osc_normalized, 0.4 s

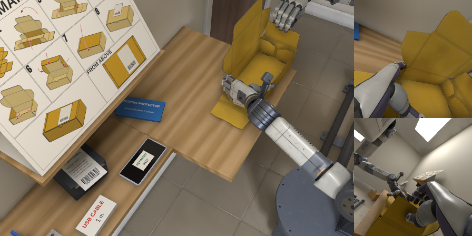R 411 -128 952, 3 77 -64, 3 64 77, 28, tips 15 26 125, 21 69 125, 4 70 125, -12 70 121, -28 72 109. L 436 72 873, 3 -91 -41, -99 -9 11, 96, tips 21 30 113, 21 -124 113, 4 -122 116, -12 -121 113, -28 -116 93. Base. Camera 177 942 1809, 32 -52 -79, -85 -52 0

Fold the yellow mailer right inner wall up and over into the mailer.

[0.015, 0.222, -0.041, 0.000, 0.000, 0.000, 0.45, 0.003, 0.000, -0.006, 0.000, 0.000, 0.000, 0.000, 0.000, 0.000, 0.000, 0.000, 0.000, 0.000, 0.000, 0.000, 0.000, 0.000, 0.000, 0.000, 0.000, 0.000, -1.00, 0.000, 0.000, 0.000, 0.000, 0.000, 0.000, 0.000, 0.000, 0.000, 0.000, 0.000, 0.000, 0.000, 0.000, 0.000, 0.000, 0.000, 0.000]
